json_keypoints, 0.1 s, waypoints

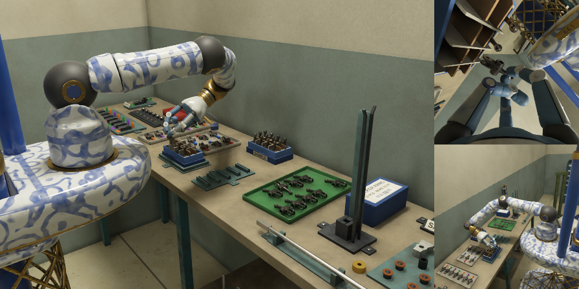R 388 190 107, -85 5 -53, -52 -20 83, 13, tips 0 27 101, 9 2 143, -8 1 143. Base. Camera -178 -898 539, 53 77 -37, 81 -58 -4
{"arm": {"points": [490.3, 184.9, 169.9, 397.1, 193.8, 93.0, 379.6, 187.0, 120.6], "thumb": [0.0, 26.8, 100.9], "index": [8.7, 2.5, 143.5], "middle": [-8.2, 1.4, 142.9]}, "base": [0.0, 0.0, 0.000]}

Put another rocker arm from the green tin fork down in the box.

{"arm": {"points": [494.7, 184.5, 161.9, 398.0, 191.8, 90.5, 387.6, 187.6, 107.1], "thumb": [0.0, 27.1, 98.8], "index": [2.2, 2.3, 140.4], "middle": [-2.0, 0.6, 139.8]}, "base": [0.1, 0.6, 0.000]}
